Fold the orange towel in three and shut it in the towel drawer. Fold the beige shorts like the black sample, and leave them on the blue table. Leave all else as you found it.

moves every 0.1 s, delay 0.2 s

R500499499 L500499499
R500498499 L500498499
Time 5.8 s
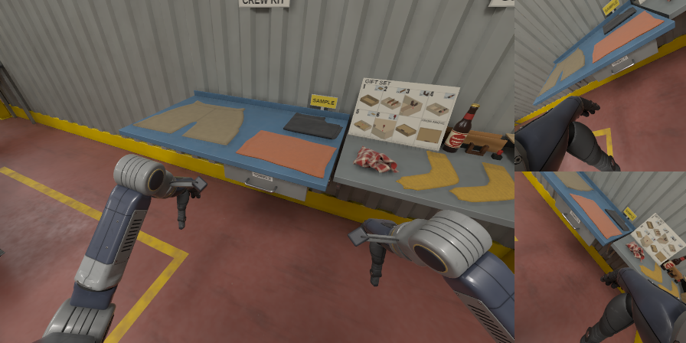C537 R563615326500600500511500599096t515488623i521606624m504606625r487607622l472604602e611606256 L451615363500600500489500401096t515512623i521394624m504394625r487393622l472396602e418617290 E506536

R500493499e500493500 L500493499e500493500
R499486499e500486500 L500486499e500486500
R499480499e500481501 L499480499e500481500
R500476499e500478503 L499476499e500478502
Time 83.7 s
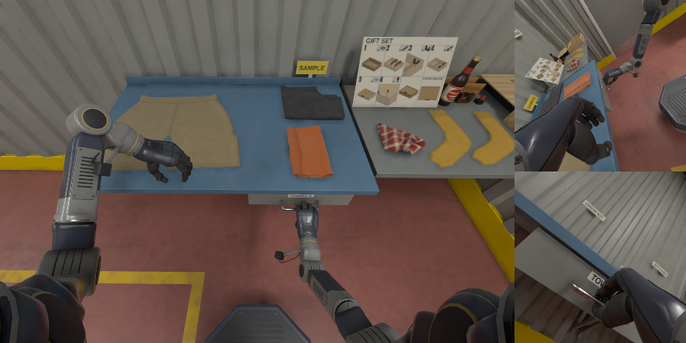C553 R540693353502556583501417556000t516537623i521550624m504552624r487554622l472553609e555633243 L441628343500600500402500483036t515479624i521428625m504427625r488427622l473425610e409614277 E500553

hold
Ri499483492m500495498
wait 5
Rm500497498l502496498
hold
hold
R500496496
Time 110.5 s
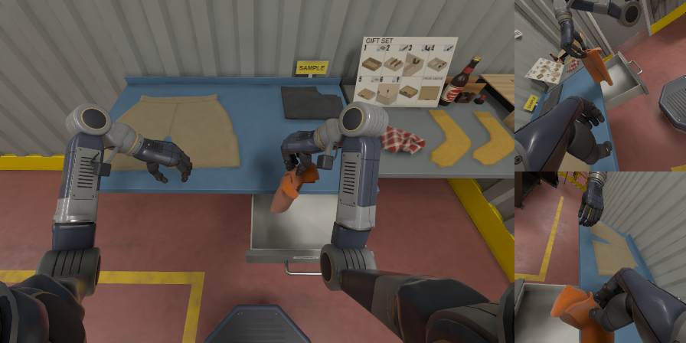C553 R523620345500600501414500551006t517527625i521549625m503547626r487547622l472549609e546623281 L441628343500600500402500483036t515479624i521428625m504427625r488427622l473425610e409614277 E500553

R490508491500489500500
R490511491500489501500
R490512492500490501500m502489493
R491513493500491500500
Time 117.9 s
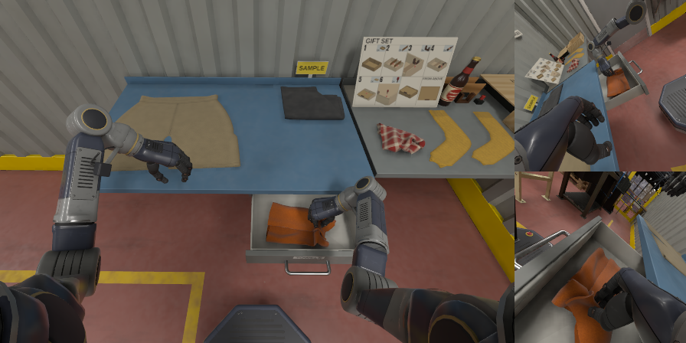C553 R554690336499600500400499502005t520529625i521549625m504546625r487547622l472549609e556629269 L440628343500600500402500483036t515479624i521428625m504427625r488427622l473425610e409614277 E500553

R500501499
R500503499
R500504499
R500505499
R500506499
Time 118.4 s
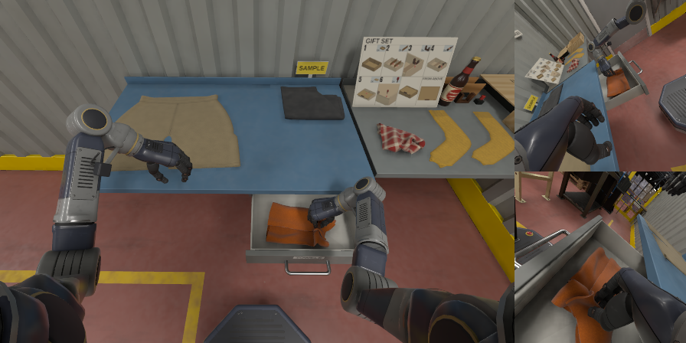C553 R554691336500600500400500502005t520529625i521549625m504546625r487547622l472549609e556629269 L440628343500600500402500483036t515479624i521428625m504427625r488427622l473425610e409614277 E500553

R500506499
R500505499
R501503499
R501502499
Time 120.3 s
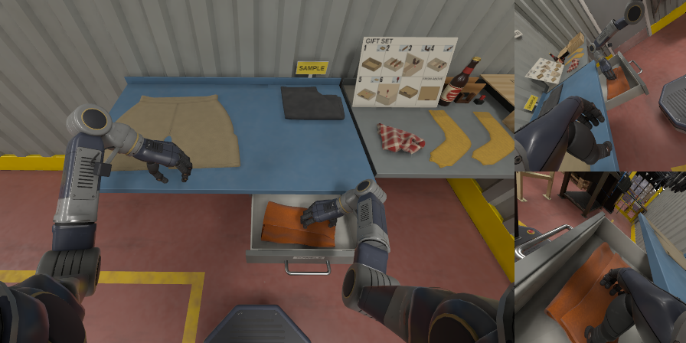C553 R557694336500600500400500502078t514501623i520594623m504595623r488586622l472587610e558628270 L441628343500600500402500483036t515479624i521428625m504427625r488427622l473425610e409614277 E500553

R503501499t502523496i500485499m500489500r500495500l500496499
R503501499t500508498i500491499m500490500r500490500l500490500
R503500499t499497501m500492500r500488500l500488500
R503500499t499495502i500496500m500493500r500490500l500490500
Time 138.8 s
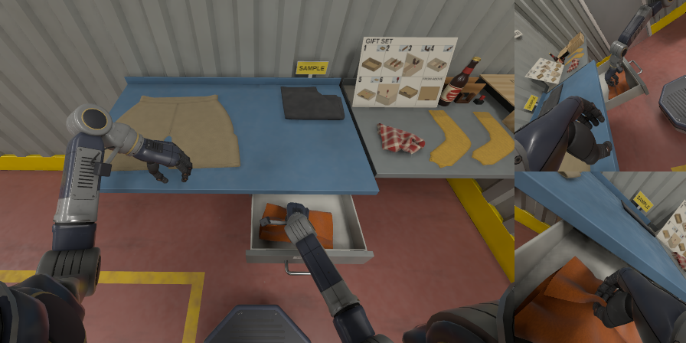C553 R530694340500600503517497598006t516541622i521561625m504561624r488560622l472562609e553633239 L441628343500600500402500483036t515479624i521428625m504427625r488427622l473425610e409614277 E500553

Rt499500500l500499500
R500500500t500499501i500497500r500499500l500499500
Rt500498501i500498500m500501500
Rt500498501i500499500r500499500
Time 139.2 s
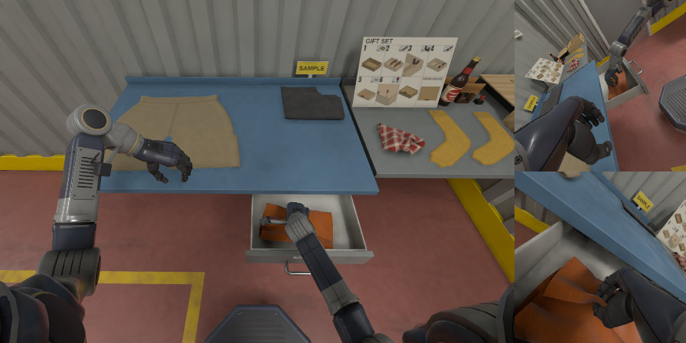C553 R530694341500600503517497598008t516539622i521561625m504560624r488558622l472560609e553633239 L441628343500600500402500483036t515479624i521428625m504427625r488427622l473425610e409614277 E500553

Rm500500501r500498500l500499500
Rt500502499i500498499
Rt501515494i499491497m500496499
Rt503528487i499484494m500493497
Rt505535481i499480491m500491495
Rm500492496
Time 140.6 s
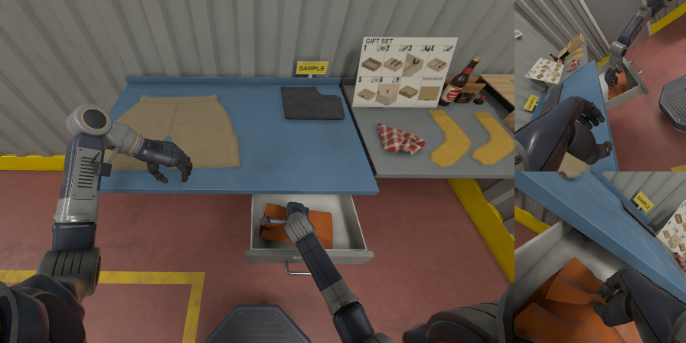C553 R530694341500600504517496598002t516542622i520559625m504557624r488554622l473556609e553633240 L441628343500600500402500483036t515479624i521428625m504427625r488427622l473425610e409614277 E500553

Ri498477490m500491496
hold
Rt506534480m500490496r500499500l500499500
Ri501475490
R501498499
R501495499i500475489r500499499l500499500
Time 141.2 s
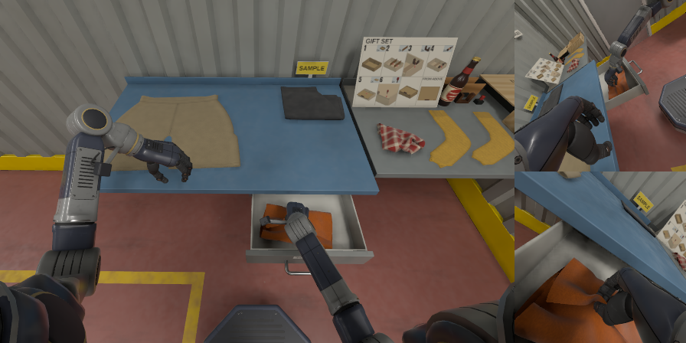C553 R530694341500600504517496598001t514542622i518560625m504556624r488553622l473555609e553633240 L441628343500600500402500483036t515479624i521428625m504427625r488427622l473425610e409614277 E500553

R500493498t505535480m501490496r500498499
R500493497l500499500
R500494496l500499500
R500496495t505535479i496475489m502490495l500499500
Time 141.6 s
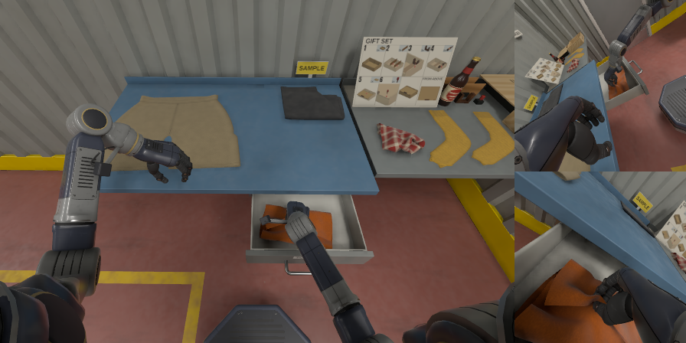C553 R530693340500600503517497598000t516542623i523558626m503555624r488552621l473554609e553633239 L441628343500600500402500483036t515479624i521428625m504427625r488427622l473425610e409614277 E500553

R499497493
R499498492
R499499492t505536479r500499500
R499499493
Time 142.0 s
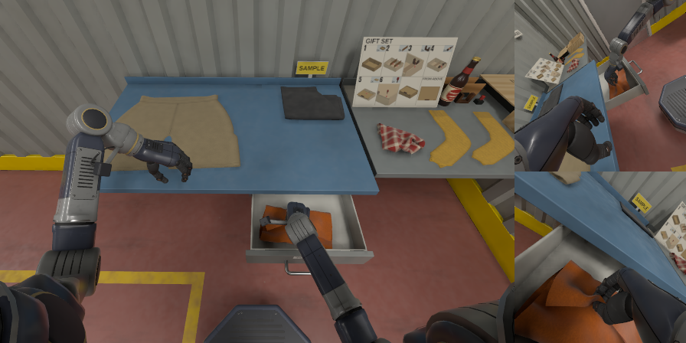C553 R530691339500600504517496598000t516543623i523558626m504555625r488551621l472552609e554633237 L441628343500600500402500483036t515479624i521428625m504427625r488427622l473425610e409614277 E500553

hold
Rm500489495
R501500499
Rl500499500
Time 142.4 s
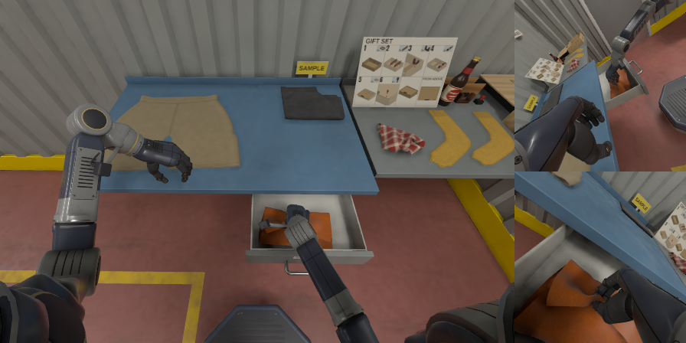C553 R529690336500600504517496598000t516543623i523558626m505555625r488550621l472552609e554632235 L441628343500600500402500483036t515479624i521428625m504427625r488427622l473425610e409614277 E500553

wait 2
R500500498
R500500496
R499500494500499500500
R499500493
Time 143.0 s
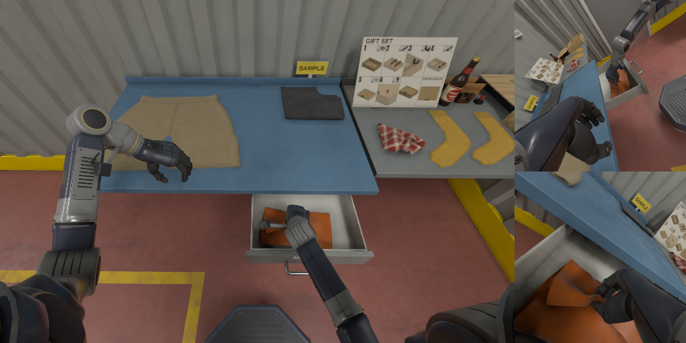C553 R529691336500600503517497598000t516543623i523558626m504555625r488550621l472551609e554632235 L441628343500600500402500483036t515479624i521428625m504427625r488427622l473425610e409614277 E500553

R499500493500499500500
R499500493500499500500
R499500492500499500500
R500500493500499500500
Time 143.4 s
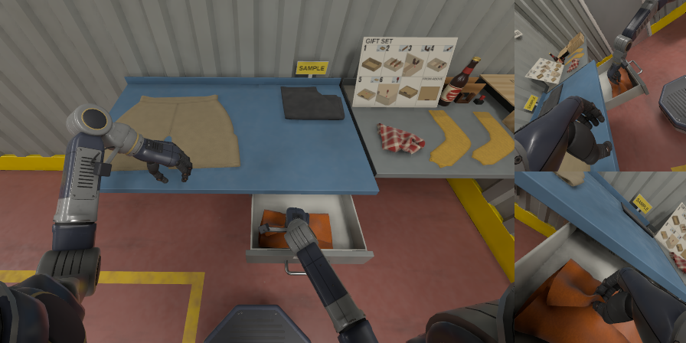C553 R529691333500600503516497599000t516543623i523558626m504555625r488550621l472551609e555632233 L441628343500600500402500483036t515479624i521428625m504427625r488427622l473425610e409614277 E500553

R500500494500499500500
R500500496500499500500
hold
hold
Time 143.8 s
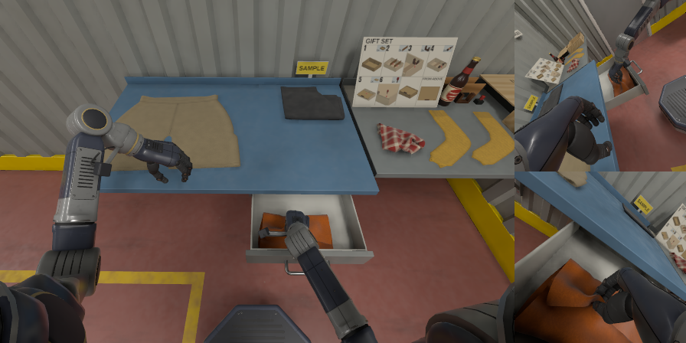C553 R528691331500600503514497599000t516543623i523558626m504555625r488550621l472551609e555632230 L441628343500600500402500483036t515479624i521428625m504427625r488427622l473425610e409614277 E500553

R500498499
R500495499
R501493500
R501492500
R501491500
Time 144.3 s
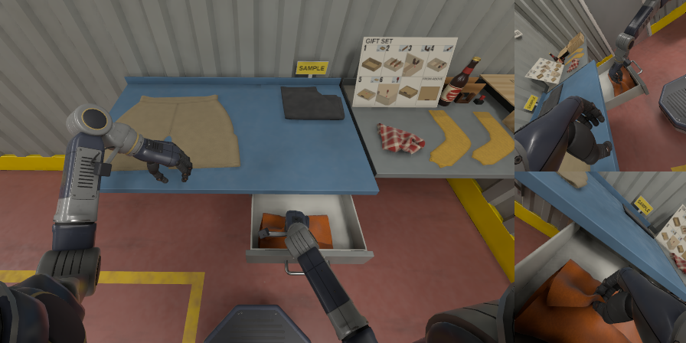C553 R528690330500600503514496599000t516543623i523558626m504555625r488550621l472551609e555632230 L441628343500600500402500483036t515479624i521428625m504427625r488427622l473425610e409614277 E500553

R500490500
R501492500
R501494500
hold
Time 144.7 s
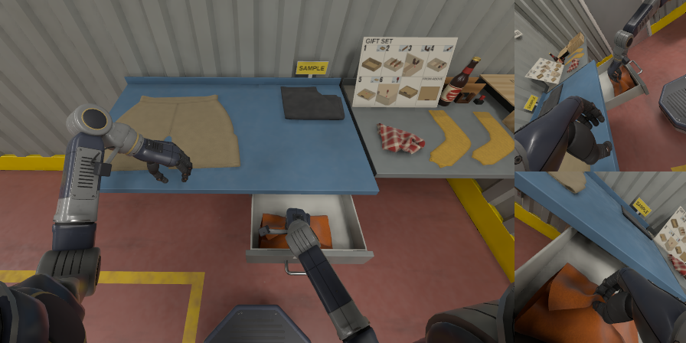C553 R528687331501600503514497599000t516543623i523558626m504555625r488550621l472551609e555632230 L441628343500600500402500483036t515479624i521428625m504427625r488427622l473425610e409614277 E500553

R500499500
hold
hold
hold
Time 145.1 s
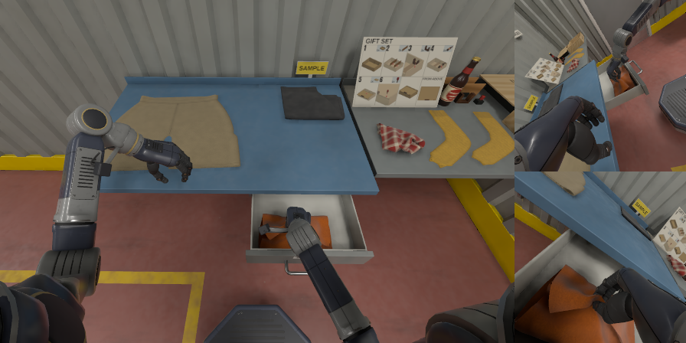C553 R528685331500600503514497599000t516543623i523558626m504555625r488550621l472551609e555632230 L441628343500600500402500483036t515479624i521428625m504427625r488427622l473425610e409614277 E500553

R501503499
R501506498
R501509498
R500511498
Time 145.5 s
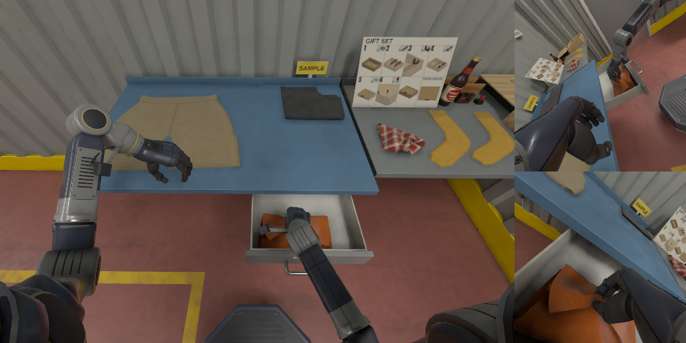C553 R528686331501600503514497599000t516543623i523558626m504555625r488550621l472551609e555632230 L441628343500600500402500483036t515479624i521428625m504427625r488427622l473425610e409614277 E500553

R500512498
R500511499
R501508499
R501504501
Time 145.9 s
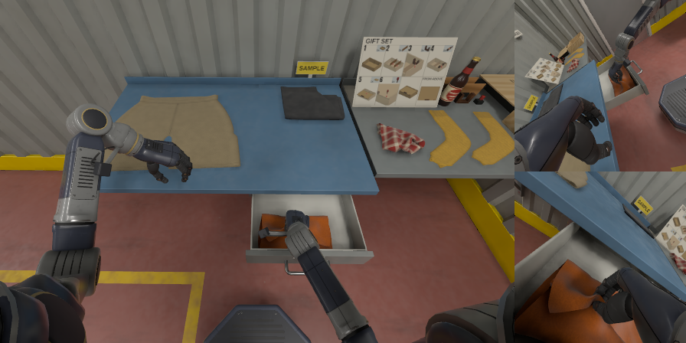C553 R528691331501600503514497599000t516543623i523558626m504555625r488550621l472551609e555632230 L441628343500600500402500483036t515479624i521428625m504427625r488427622l473425610e409614277 E500553

R502502503
R503501506
R505500509
R505499511
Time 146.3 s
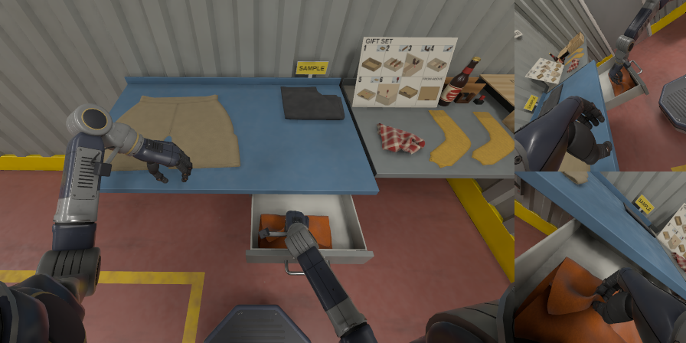C553 R529693332500600503514497599000t516543623i523558626m504555625r488550621l472551609e555632231 L441628343500600500402500483036t515479624i521428625m504427625r488427622l473425610e409614277 E500553

R505500513
R506500514
R506500513
R505499512
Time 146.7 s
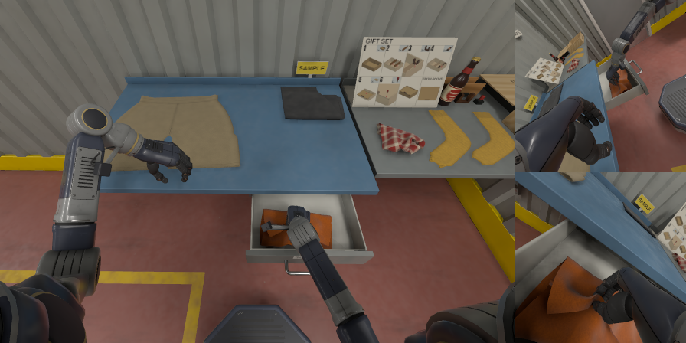C553 R531693337500600503514497599000t516543623i523558626m504555625r488550621l472551609e554632235 L441628343500600500402500483036t515479624i521428625m504427625r488427622l473425610e409614277 E500553

R504499509
R503499507
R502500503
hold
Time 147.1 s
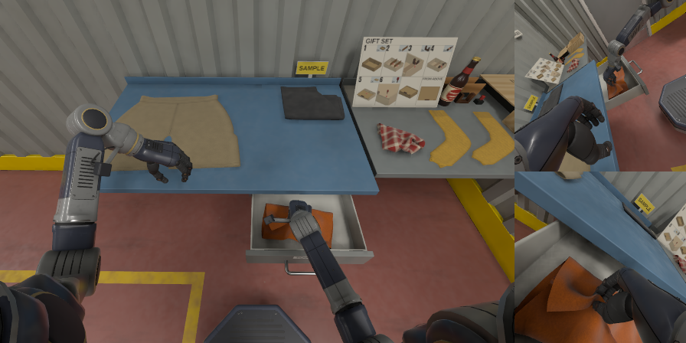C553 R533693342500600503514497599000t516543623i523558626m504555625r488550621l472551609e553633239 L441628343500600500402500483036t515479624i521428625m504427625r488427622l473425610e409614277 E500553

hold
R501497499
R501494499
R501491499
R500489499
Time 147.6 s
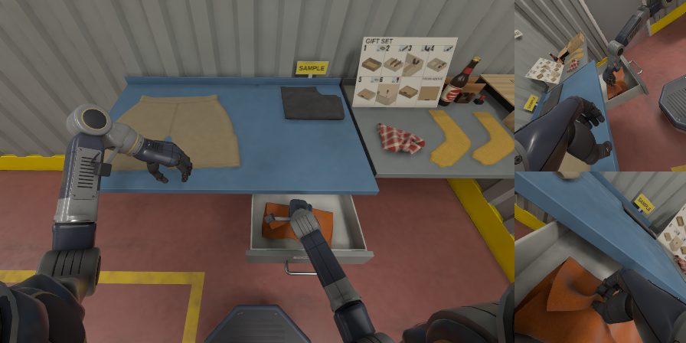C553 R533693343500600503514497599000t516543623i523558626m504555625r488550621l472551609e553633240 L441628343500600500402500483036t515479624i521428625m504427625r488427622l473425610e409614277 E500553

R500487499
R500486498
R501487498
R500489498
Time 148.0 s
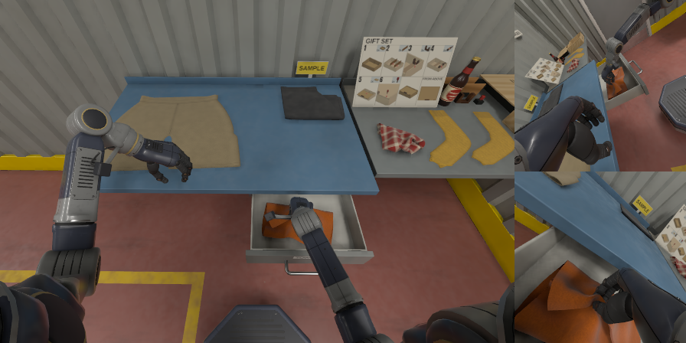C553 R533688343500600504514496599000t516543623i523558626m504555625r488550621l472551609e553633239 L441628343500600500402500483036t515479624i521428625m504427625r488427622l473425610e409614277 E500553

R500492498
R500496497
R501498495
R500499494
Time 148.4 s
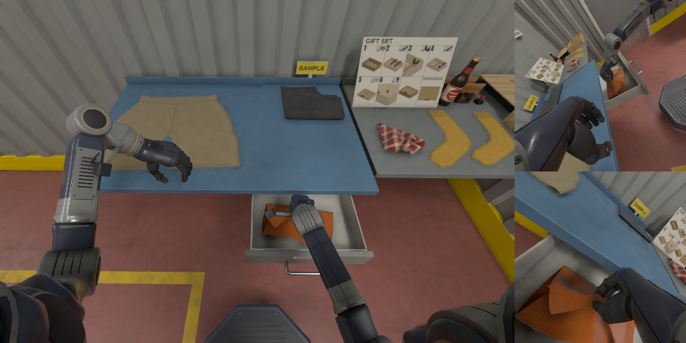C553 R533684342500600503514497599000t516543623i523558626m504555625r488550621l472551609e553633239 L441628343500600500402500483036t515479624i521428625m504427625r488427622l473425610e409614277 E500553

R500499493
R499499491
R499500490
R499500490
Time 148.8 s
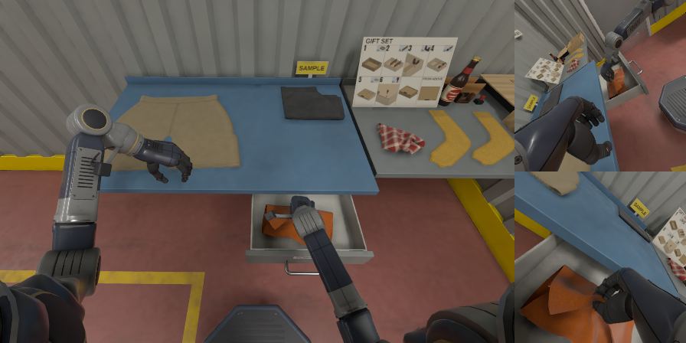C553 R533683339501600503514497599000t516543623i523558626m504555625r488550621l472551609e554632236 L441628343500600500402500483036t515479624i521428625m504427625r488427622l473425610e409614277 E500553

R500500491
R500500492
R500499493
R500499494
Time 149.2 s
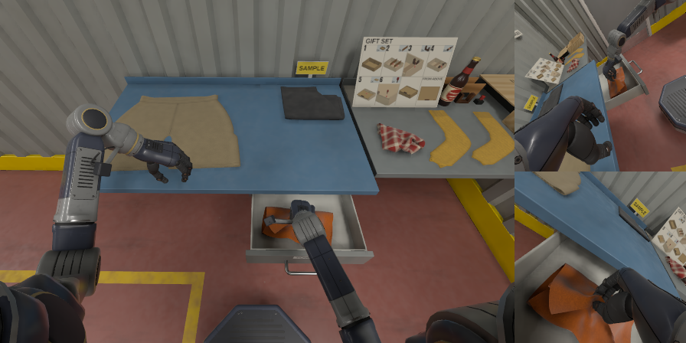C553 R532683336500600503514497599000t516543623i523558626m504555625r488550621l472551609e554632233 L441628343500600500402500483036t515479624i521428625m504427625r488427622l473425610e409614277 E500553

hold
hold
hold
hold
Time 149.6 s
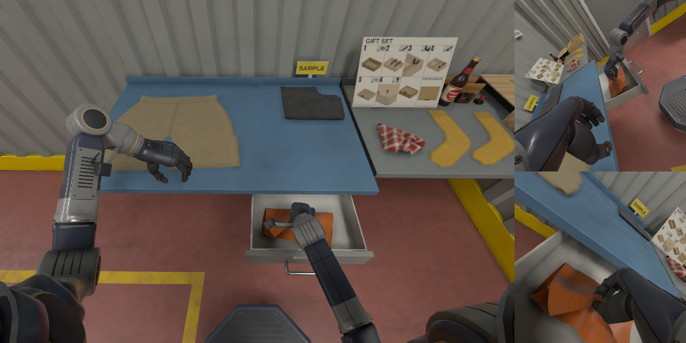C553 R532683334500600503514497599000t516543623i523558626m504555625r488550621l472551609e554632231 L441628343500600500402500483036t515479624i521428625m504427625r488427622l473425610e409614277 E500553

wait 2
R500501498
R500503497
R501504496
R501505495
R501507496
R501508496
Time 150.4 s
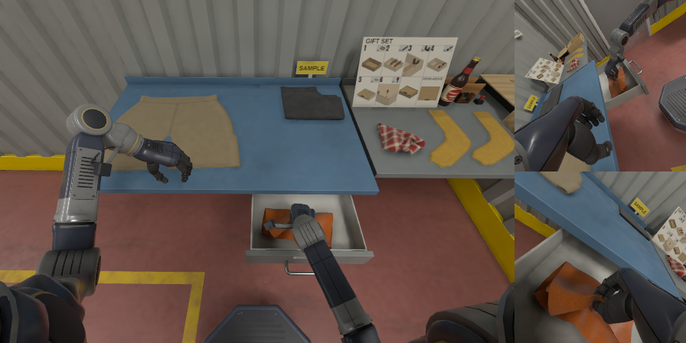C553 R532684333500600503514497599000t516543623i523558626m504555625r488550621l472551609e554632231 L441628343500600500402500483036t515479624i521428625m504427625r488427622l473425610e409614277 E500553

R501508497
R501509497
R501508498
R501507498
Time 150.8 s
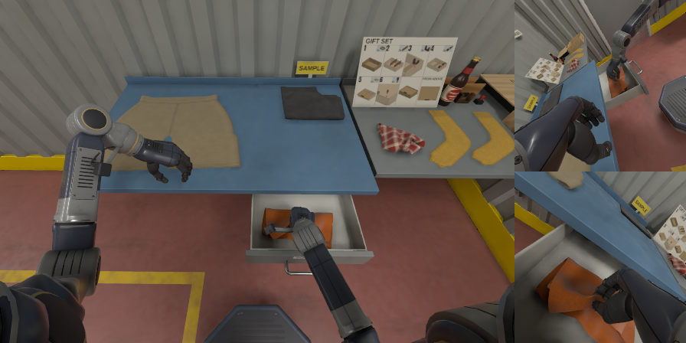C553 R532688332500600503514497599000t516543623i523558626m504555625r488550621l472551609e555632230 L441628343500600500402500483036t515479624i521428625m504427625r488427622l473425610e409614277 E500553

R501505499
R501505499
hold
hold
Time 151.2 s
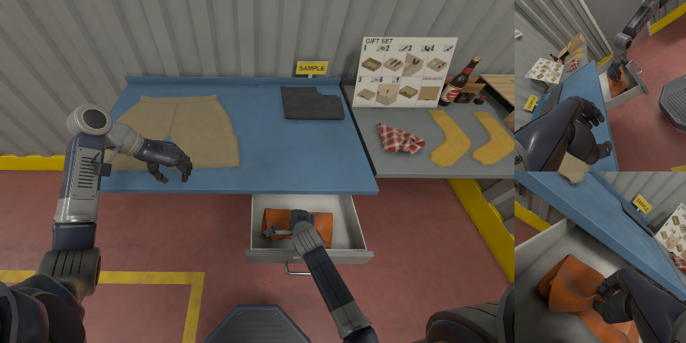C553 R533691332500600503514497599000t516543623i523558626m504555625r488550621l472551609e555631229 L441628343500600500402500483036t515479624i521428625m504427625r488427622l473425610e409614277 E500553

hold
Rt504531483i497479490m501493496r500503501l499503501
Rt501507496i498496497m500506500r499510501l497512502
Rt498478502i498515500m500520501r499527501l499525501
Rt498468502i497522500m500524500r500530500l501527500
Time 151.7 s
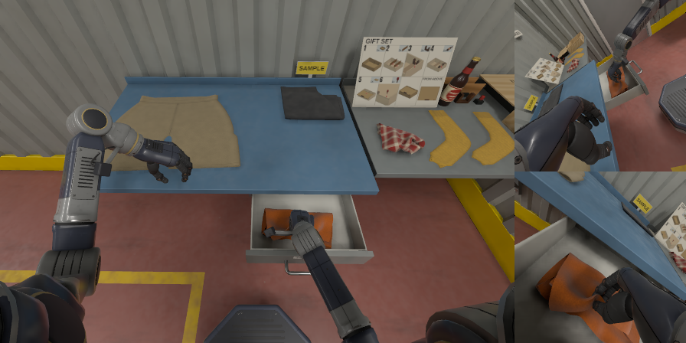C553 R533691332501600503514497599000t517543623i526557626m504556625r488551622l472553610e555632230 L441628343500600500402500483036t515479624i521428625m504427625r488427622l473425610e409614277 E500553

Rt500465501i497524499m500521500r501523499
Rt500483499i498513499m500510499r501510499l502510498
Rt500496500i498504500m500503500r500502500
Rt500502500
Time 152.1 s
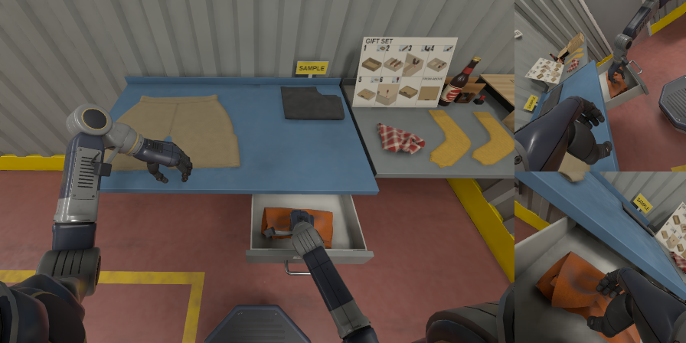C553 R533692332501600503514497599054t515512625i522581625m504581625r488582622l472581610e555631230 L441628343500600500402500483036t515479624i521428625m504427625r488427622l473425610e409614277 E500553

Ri500499500
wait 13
R500498499
R500494499
R500489499
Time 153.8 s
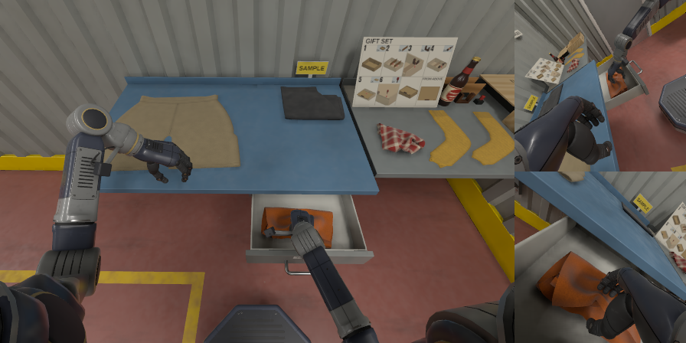C553 R533692332500600503514497599055t515512624i521582625m504582625r487582622l472584609e555632230 L441628343500600500402500483036t515479624i521428625m504427625r488427622l473425610e409614277 E500553

R501486499
R501483499
R501480499
R501477500
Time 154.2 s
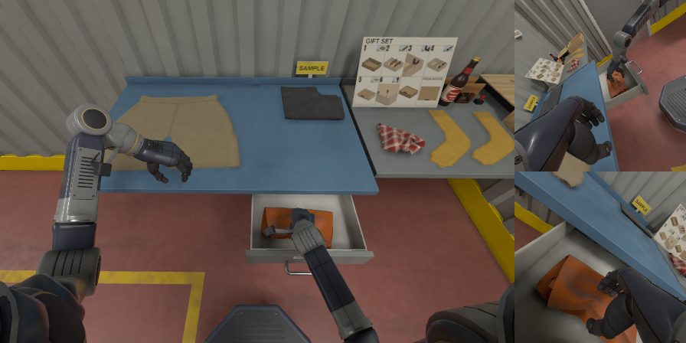C553 R533688331500600503514497599055t515512624i521582625m504582625r487582622l472584609e555631229 L441628343500600500402500483036t515479624i521428625m504427625r488427622l473425610e409614277 E500553

R502476500
R504476500
R505477499
R505479499
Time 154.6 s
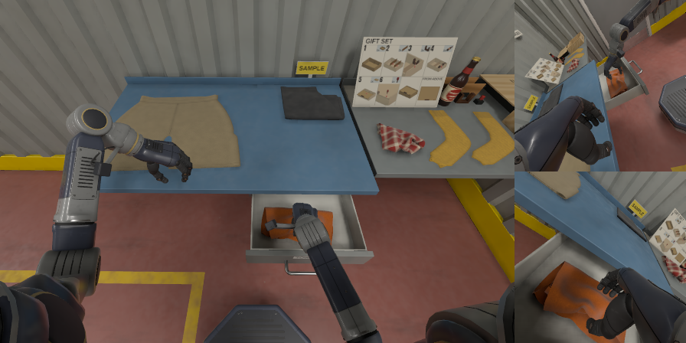C553 R533678332500600503514497599055t515512624i521582625m504582625r487582622l472584609e555631229 L441628343500600500402500483036t515479624i521428625m504427625r488427622l473425610e409614277 E500553

R506482499
R505485499
R504489499
R503492500
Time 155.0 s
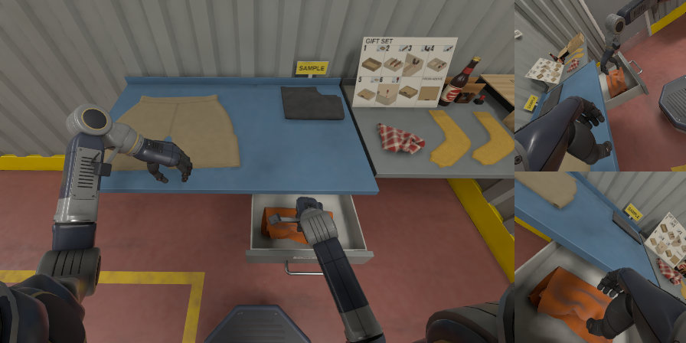C553 R535669331500600504514496599055t515512624i521582625m504582625r487582622l472584609e554631229 L441628343500600500402500483036t515479624i521428625m504427625r488427622l473425610e409614277 E500553

hold
hold
hold
R499501499t500508500i500492500m500491500r500491500l500491500
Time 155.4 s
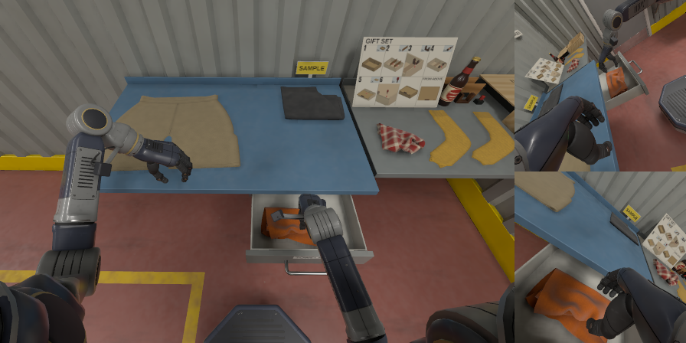C553 R536666332500600503514497599055t515512624i521582625m504582625r487582622l472584609e554632230 L441628343500600500402500483036t515479624i521428625m504427625r488427622l473425610e409614277 E500553

R497502499501499501500t500512500i500488500m500488500r500488500l500487500
R496503499t500512500i500488500m500488500r500488500l500487500
R495504499500499501500t500510500i500488500m500487500r500487500l500488500
R494505499500498501500t500510500i500489500m500489500r500494500l500495500
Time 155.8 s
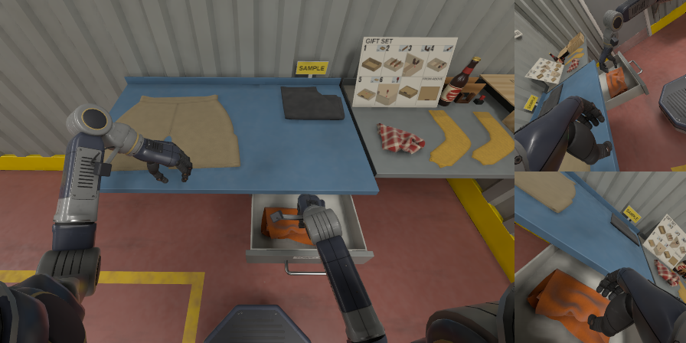C553 R535666332500600504513496599038t515520624i521573625m504573626r487573622l472574609e554632229 L441628343500600500402500483036t515479624i521428625m504427625r488427622l473425610e409614277 E500553

R493506499500498502500t500509500i500495500m500494500r500494500l500495500
R492507499500498502500t500504500i500496500m500497500r500496499l500496500
R492508499500498502500t500499500i500499500l500497500
R492509499501497502500t500503499i500496499m500498499
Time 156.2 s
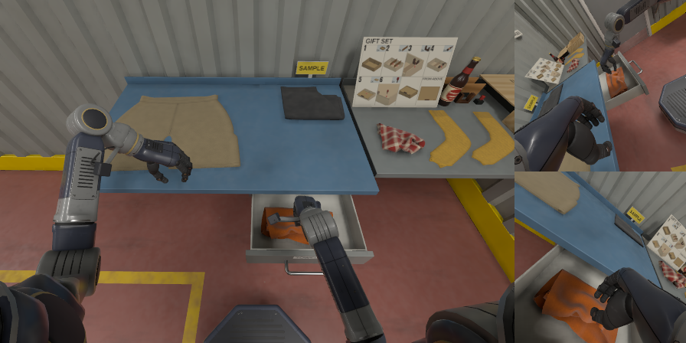C553 R532669332498600504511497599015t515532624i521562625m504561626r487563622l472565609e554631229 L441628343500600500402500483036t515479624i521428625m504427625r488427622l473425610e409614277 E500553

R492511499501497502500t500502500i500499500m500500499
R491512498500497503500
R491513498500497503500m500501500
R492514499500497502500
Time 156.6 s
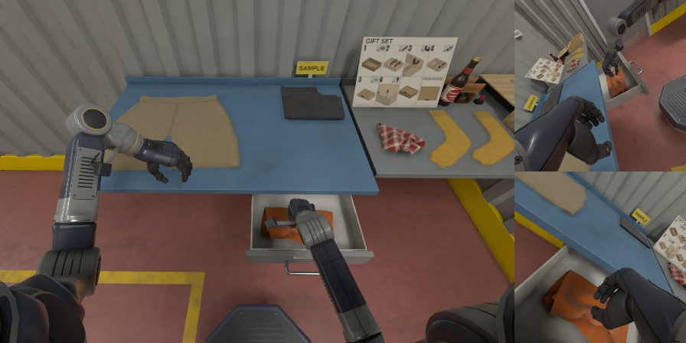C553 R528673332495600504507496600012t515533624i521560625m504560625r487561621l472563609e555631229 L441628343500600500402500483036t515479624i521428625m504427625r488427622l473425610e409614277 E500553

R492514499501497502500
R493514499501498502500
R494514498
R494514498
